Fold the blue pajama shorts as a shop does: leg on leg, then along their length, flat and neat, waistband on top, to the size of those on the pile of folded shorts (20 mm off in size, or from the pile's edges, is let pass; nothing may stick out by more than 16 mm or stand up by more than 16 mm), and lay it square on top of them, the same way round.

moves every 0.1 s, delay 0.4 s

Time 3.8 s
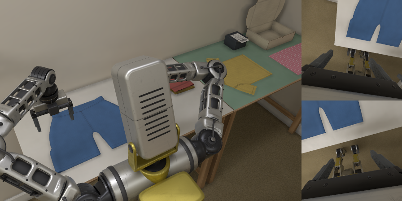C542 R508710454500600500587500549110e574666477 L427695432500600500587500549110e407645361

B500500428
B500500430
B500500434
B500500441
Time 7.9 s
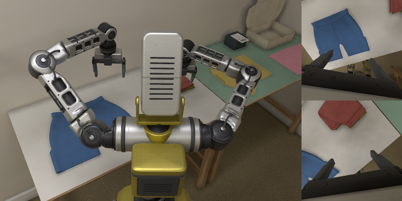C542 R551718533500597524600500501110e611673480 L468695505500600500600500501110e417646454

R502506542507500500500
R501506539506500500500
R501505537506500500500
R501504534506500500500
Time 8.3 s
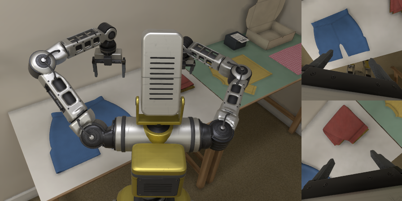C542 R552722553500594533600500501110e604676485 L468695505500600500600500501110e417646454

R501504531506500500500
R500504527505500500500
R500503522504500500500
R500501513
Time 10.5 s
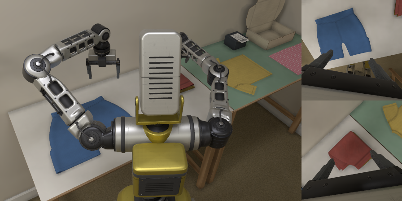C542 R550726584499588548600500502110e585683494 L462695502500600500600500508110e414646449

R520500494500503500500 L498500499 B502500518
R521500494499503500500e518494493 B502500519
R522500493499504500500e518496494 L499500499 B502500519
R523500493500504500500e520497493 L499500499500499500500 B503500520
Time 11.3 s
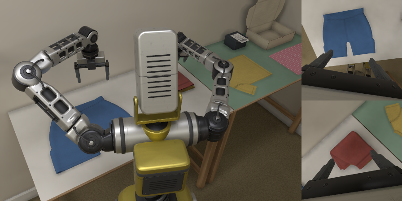C542 R548726584498588548600500504110e591681500 L451695496500600500598500518110e409646438

R527500491499504500500 B503500524
R528500492499505500500 L499500500 B503500524
R529500492500505500500 B503500524
R530500491500505500500 B503500524
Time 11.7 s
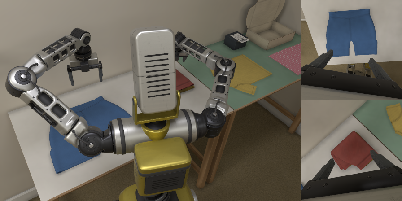C542 R546726585498588548600500504110e594680503 L444695492500600500596500526110e406647432

R530500491500505500500 L500500499 B503500524
R529500491500504500500 B503500524
R529500491500504500500 L500500500500499500500 B503501524
R530500491500505500500 L500500500 B503501524
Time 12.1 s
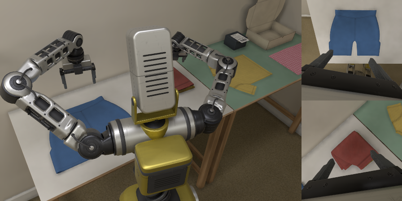C542 R546726585498588548600500505110e597680506 L437695487500600500594500533110e404647424

R529500492500505500500 B503500524
R529500492499505500500 B503500524
R530501492499505500500 B503500524
R529500491500505500500 L501500501 B503500523
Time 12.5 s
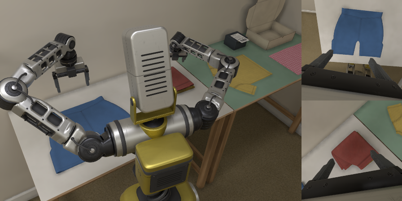C542 R546726585497588548600500505110e599681509 L431695482500600500591500541110e403647417

R529500491500505500500 B502500522
R529500492500504499500 B502500522
R528500492500504499500 L500500500500501500500 B503500522
R526500493500504500500 L500500501 B503500521
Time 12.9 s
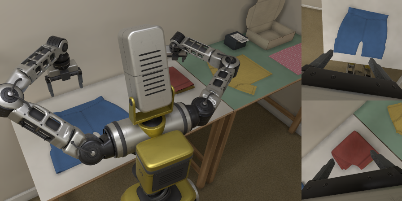C542 R545726585497588548600500505110e601682511 L426695477500600500588500547110e402647410

R526500493500505500500 B503500520
R526500492500505500500 L501500501 B502500519
R525500493500504500500 L501500501 B502500518
R523500494500503500500 L501500502 B502500517
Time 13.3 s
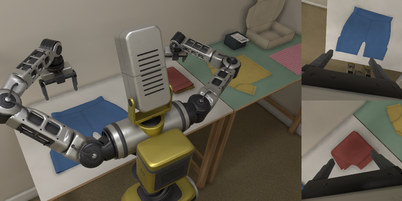C542 R546726585498588548600500505110e602684512 L421695472500600500585500553110e402647403

R522500494500503500500 L501500502500501500500 B502500516
R521500494499504500500 L501500502 B502500515
R520500494499504500500 B502500514
R518500495500503500500 L501500501 B502500513
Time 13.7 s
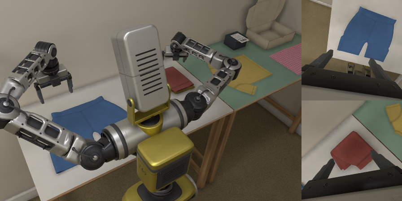C542 R547726585498588548600500504110e603686513 L418695468500600500582500557110e403647398

R517500495500503500500 L501500502 B501500512
R516500495 L501500502500501500500 B501500510
R515500496500502500500 L501500502 B501500509
R513500497500502500500 L501500502 B501500508
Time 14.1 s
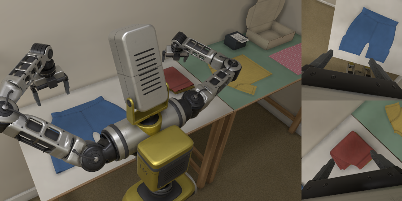C542 R548726585498588548600500503110e604688513 L415695465500600500579500561110e403647394

R511501497500502500500 L501500502 B501500507
R509500497500502500500 L501500502500501500500 B501500505
R508500498 L501500502 B501500504
R506500498500501500500 L501500502
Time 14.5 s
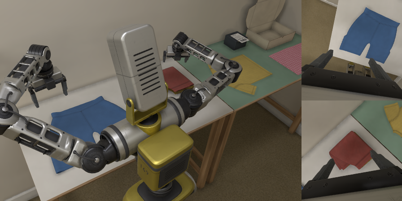C542 R549726584498588548600500503110e604689512 L414695463500600500578500562110e404646392

R505500498 L501500502
R504500499500501500500 L501500502500501500500
R503500500
L500500501
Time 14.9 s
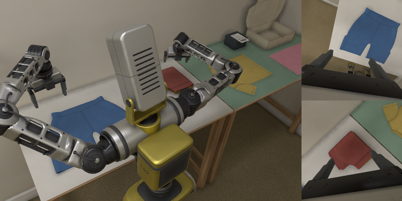C542 R550726584499588548600500502110e605690511 L413695462500600500578500563110e404646391

hold
hold
R490501498499499500496 L507508500500500500496
R480501496498498500492 L514516501500501500491
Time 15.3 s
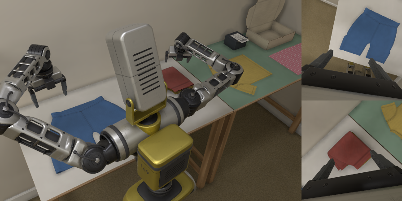C542 R552726584499588548600500501110e606691511 L414695463500600500578500562110e404646392

R474502494497497499500 L517520502
R471502493496496499494 L520521502500501500494
R468503493496496500500 L523523502
R466504492496496500494 L525526503500501500493e502499511
R463506491496495499500 L527528504e503498515
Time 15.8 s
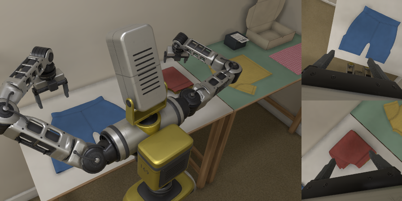C542 R548726583498588547600500503102e604690513 L417698463500600500579500562101e404646392

R461507491495495499493 L529528504500502499493e504498518
R459508490495495500500 L531529505
R457509489495494500492 L532530506501501500492
R456510489495494499500 L534530507501502500500
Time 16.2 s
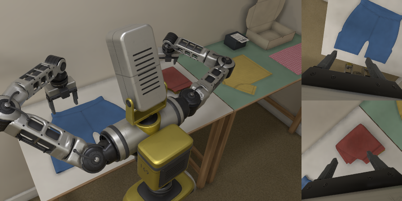C542 R536727580497591542600500508090e597688519 L425707464500600500579500561088e404647397

R456510488494494499492e467495515 L536529508500502500492
R456511487494494500500e466494513 L537529509
R456512487495494500495 L538529510500501499496
R456513486495493499500 L539528510501502499500e524504539
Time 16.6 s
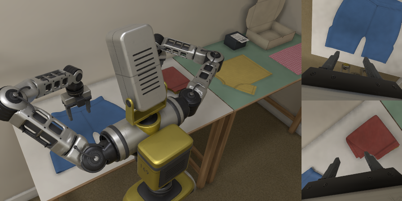C542 R516731575495594534599499517075e585686527 L440722467500600500581500559073e406646407

R456514486494493498495 L539526512501502500495e528504539
R457515486494493498500 L539525512e530508538
R458518486495494498496 L539525512500501499496e530511535
R460519487495494498500 L538524513
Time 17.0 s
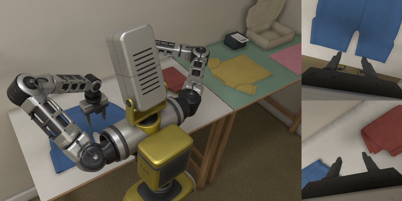C542 R499736569494596526597500525062e569684532 L454733471500600499582501557061e413647424

R463519487495494498496 L537522513501501500496
R465519487495494499500 L536520513
R466520487496494499496 L535519512500501500497
R468520488496494499500 L533517512e522523520
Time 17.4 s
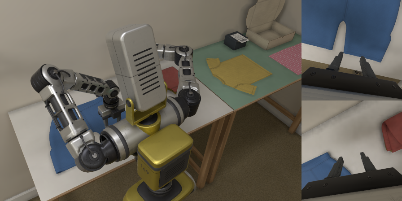C542 R477743562495599516594499535053e550686535 L473747477500600499583501555052e426650441

R471519489496495499497 L531515512500501499497e514529518
R474517490497496499500 L529514511e510533516
R476516491497496499500 L526513510501501500500e509534514
R479515492497496499500 L523510510e510530511
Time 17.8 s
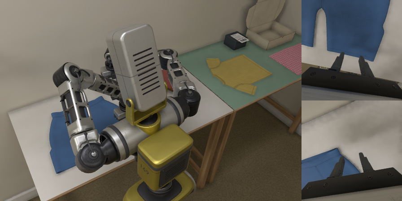C542 R464751556497600509590499543045e533690533 L487755482499600500584501555045e440658454

R482513493498497499500 L520508509e511524508
R490508495 L512505505e506514504
R497502498500499500503 L504502501500501500503e501505501
Le500500500
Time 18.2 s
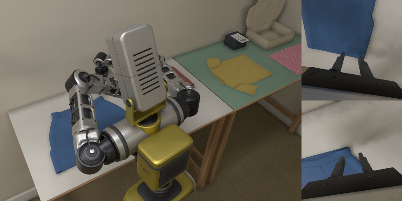C542 R451759551499600503587500550042e519696528 L501762487500600499585500553042e445672461

L499500500500500500495
R500500501500500500495
hold
hold
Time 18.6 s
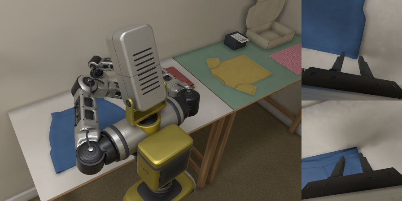C542 R445764549500600500585500553042e512698524 L508765490500600500585500553045e448679463

R499503499 L500503499
R499507499 L500506499e497510501
R499510500500501500500 L500509499e496513501
R498511499 L500509500e497512501
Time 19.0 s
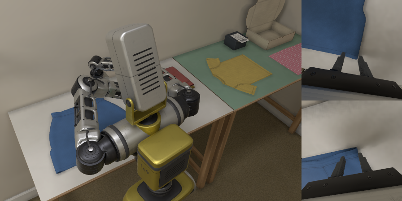C542 R445764549500600500585500553040e512698524 L508765490500600500585500553040e448679463

R498510499 L500508500e498511501
R499508499 L500507499e496510500
L500505500
R500501500 L500501500500500499500
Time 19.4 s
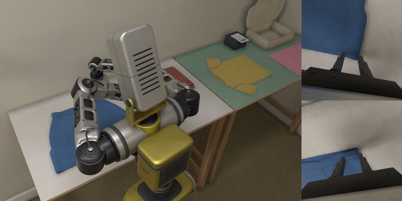C542 R445766549500600500585500553040e511699524 L508766490500600500585500552040e448682464

hold
L500500500
hold
R500502500 L501502500
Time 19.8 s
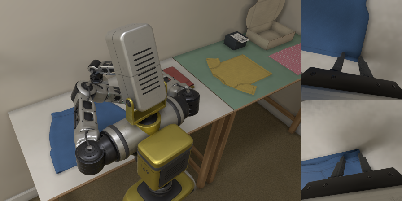C542 R444770548500600500585500552040e510701523 L508770490500600500585500553040e447686464

L500503500
R500503500 L500504500
R500503500 L500504500
R500504500 L500504500
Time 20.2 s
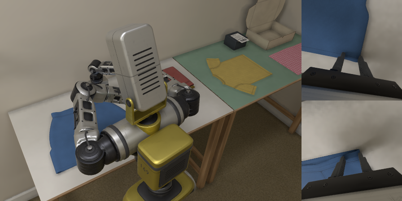C542 R444770548500600500585500552040e510701523 L508770490501600500585499553040e446686464

R500504500 L500504500
R500504500 L500505500
R500504500
L500504500
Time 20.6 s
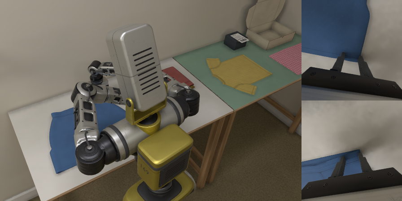C542 R444771548500600500585500552040e510702522 L508772490501600500585500553040e447687464

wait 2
R500503500500500500496 L500503500501500500496
R499503499 L499503499
R498503499500500500494 L498503499500500499493
R498503499 L498503499
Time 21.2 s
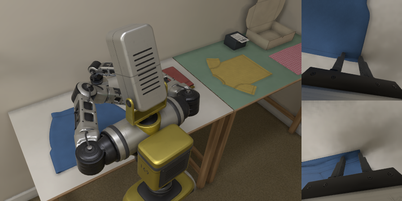C542 R444771548500600500585500552040e510702522 L508772490500600500585500553040e447687464

R498503499500500500496 L498503499500500500496
R498503499
R498503499500500500496 L498504499500500500496
R498503499 L497504498
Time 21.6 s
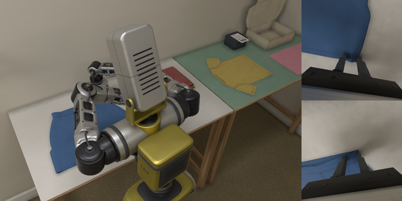C542 R444771548500600500585500552032e510702522 L507772490500600500585500553031e446687464

R498503499500500500496 L497503498500500499497
R498503499
R498504499500500500495 L498504499500500500495
R498504499 L497504498
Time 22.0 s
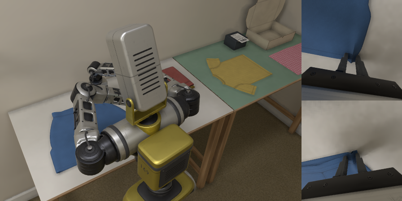C542 R443771548500600500585500552024e509702522 L507772489500600500585500553023e446687464

R498504499499500500496 L497504498500500500496
R497504499
R498504499500500500497 L498503499500500500497
R498504499 L497504498
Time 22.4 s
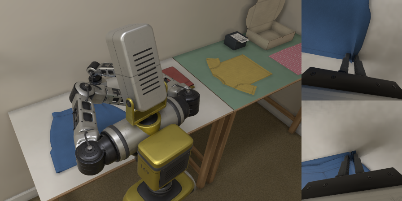C542 R442771547500600500585500552015e509702521 L506772489500600500585499553015e445687464

R498504499500500500497 L497504498499500500497
R497505498
L497504498
R498504499 L497504498
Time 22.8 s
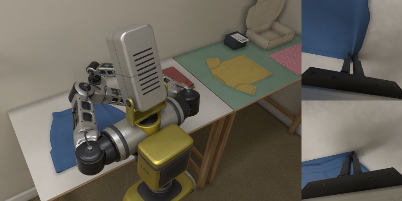C542 R442771547500600500585500552008e508702521 L505772489500600501585499553009e444686463

R497505499 L497504498
R498505499500500500490
hold
hold
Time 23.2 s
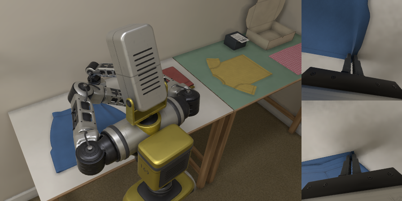C542 R441771546500600500585500552005e507702520 L505772488501600500585499553007e444686463

hold
R499504499
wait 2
R499501500 L498498499
R499498500499499500500 L498492499e496501499
R499494500 L498486499500500500490e492503498
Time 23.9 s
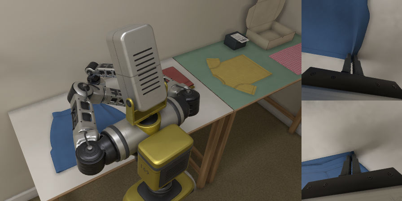C542 R441771546500600500585500552005e506702520 L504772488501600500585499553007e443686463

R498490499 L498482498e493499498
R497488499 L497479498
R497488498501500501500 L495477497
R496488498 L493475495
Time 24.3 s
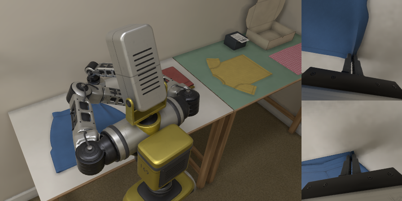C542 R441771546500600500585500553005e506702520 L504770488500600500585500553006e442686463

R495486498502500501500 L490474494
R493486496503500502500 L487473492
R492486495503500502500 L485473491
R491486495503500502500 L483474490
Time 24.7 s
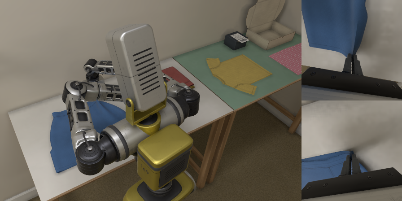C542 R439766545499600500585500553005e507700520 L502760486500600500585500553004e438683461

R489487494504500502500 L480475488
R488488493505500503500 L477477486
R487489492505500503500 L475478485e478485481
R486491493504500503500 L474481485
